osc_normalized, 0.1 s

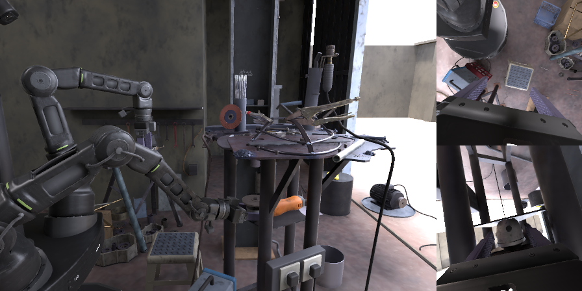R 696 223 593, 82 49 -31, -52 86 0, 79. L 265 379 776, 0 0 -100, 0 100 0, 110. Camera 535 -714 1059, 3 98 -22, 100 -3 0

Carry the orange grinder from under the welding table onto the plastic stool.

[0.010, 0.009, -0.006, 0.000, 0.000, 0.000, -0.44, 0.000, 0.000, 0.000, 0.000, 0.000, 0.000, -1.00]
